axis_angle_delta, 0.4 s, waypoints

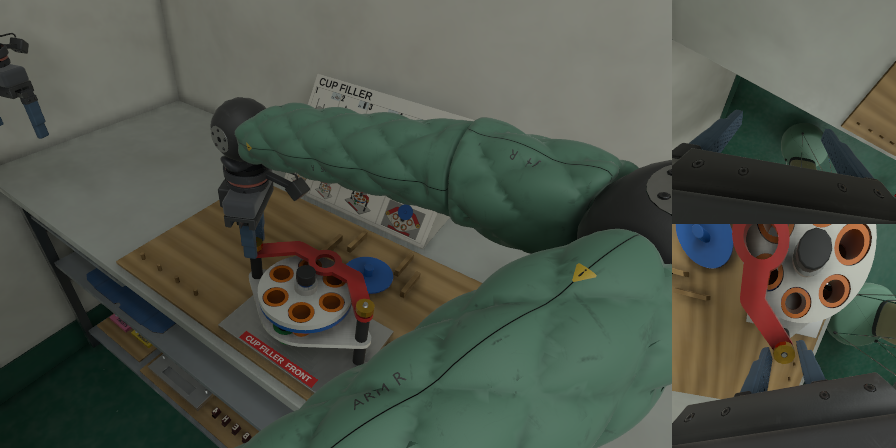R 648 -155 163, 0 0 -100, -98 -20 0, 35. L 714 405 237, 0 0 -100, 0 -100 0, 110. Base. Camera 167 -450 647, 75 24 -62, 33 -94 4

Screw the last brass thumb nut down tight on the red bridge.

right position: 0.0 0.0 0.0; rotation: 0.00 0.00 1.00 50.7
left position: 0.0 0.0 0.0
base: 0.0 0.0 0.0
